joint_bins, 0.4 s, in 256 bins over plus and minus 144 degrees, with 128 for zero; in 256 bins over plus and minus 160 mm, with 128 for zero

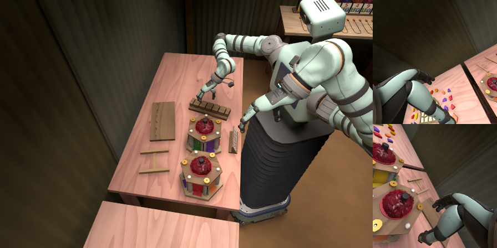R joints 51 64 -50 138 79 -107 110, 386 -181 1134, 0 0 -100, 100 4 0, 60, tips 12 3 105, 20 76 105, 5 76 105. L joints 119 86 -68 86 141 -122 72, 420 342 1529, 0 0 -100, -100 0 0, 81, tips 13 10 103, 18 -89 104, 3 -90 105. Torso joints 410. Base. Camera 685 683 1987, -13 -64 -76, -97 24 -3

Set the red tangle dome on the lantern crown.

127 130 130 129 128 131 124 189 128 128 128 128 128 128 128 128 128 128 128 128 128 128 128 128 255 128 128 128 128 128 128 128 128 128 128 128 128 128
